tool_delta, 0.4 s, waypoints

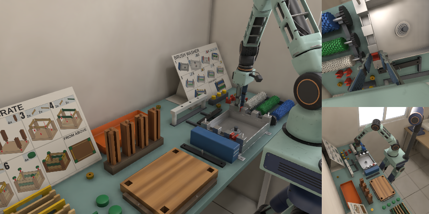R 381 575 1156, 0 100 0, -68 0 -73, 31. Base. Camera 654, 0 45 89, 100 0 0

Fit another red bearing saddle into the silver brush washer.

R498494452500500500500 B500500500
